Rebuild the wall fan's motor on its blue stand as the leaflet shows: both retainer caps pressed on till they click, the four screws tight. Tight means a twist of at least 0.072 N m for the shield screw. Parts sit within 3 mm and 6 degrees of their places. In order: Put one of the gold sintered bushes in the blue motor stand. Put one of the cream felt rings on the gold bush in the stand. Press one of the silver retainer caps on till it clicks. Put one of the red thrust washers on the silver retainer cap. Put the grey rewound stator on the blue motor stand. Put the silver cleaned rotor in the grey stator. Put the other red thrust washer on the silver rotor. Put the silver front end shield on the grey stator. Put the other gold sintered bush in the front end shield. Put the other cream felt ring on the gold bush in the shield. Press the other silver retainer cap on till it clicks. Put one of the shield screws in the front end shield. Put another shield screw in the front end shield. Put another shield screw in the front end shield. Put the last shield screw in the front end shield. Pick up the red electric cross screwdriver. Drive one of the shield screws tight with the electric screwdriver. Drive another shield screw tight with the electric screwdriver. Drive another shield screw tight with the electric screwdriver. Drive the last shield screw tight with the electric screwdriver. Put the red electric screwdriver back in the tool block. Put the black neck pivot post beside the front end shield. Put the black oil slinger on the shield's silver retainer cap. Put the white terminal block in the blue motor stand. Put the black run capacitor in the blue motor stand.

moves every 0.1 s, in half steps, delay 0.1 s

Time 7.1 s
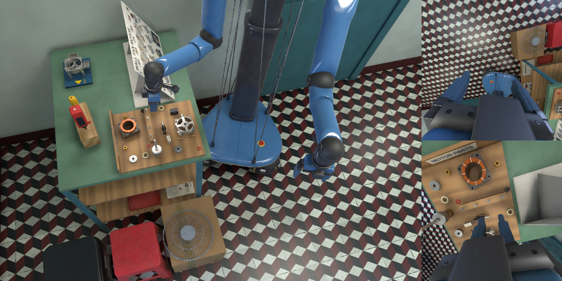C563 R451804446486599500498500600030e515759502 L608785361500600500401500516094e618744438

R419508501501568508500
R420518507503568508500
R423530513503566508500
R426540518503566508500
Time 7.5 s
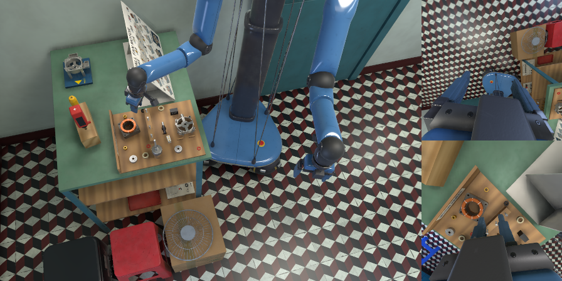C563 R433808447483598510548499588030e504757493 L608785361500600500401500516094e618744438

R435554525503564508500
R443564526505560505500
R459560519503546504500
R473546511503530504500
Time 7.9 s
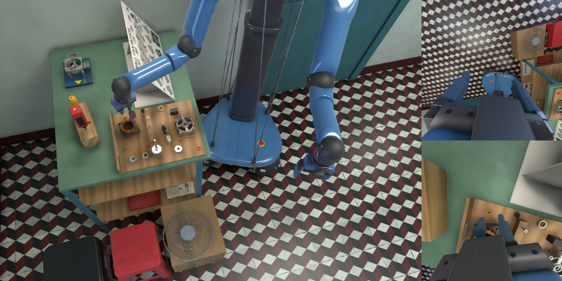C563 R421821452486597520581499559030e493754487 L608785361500600500401500516094e618744438

R489526506500514502500
hold
hold
hold
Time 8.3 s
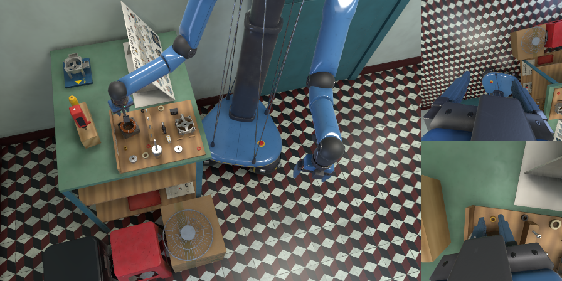C563 R419824453487597521585500553030e491753486 L608785361500600500401500516094e618744438

hold
hold
R500500498
R500500498
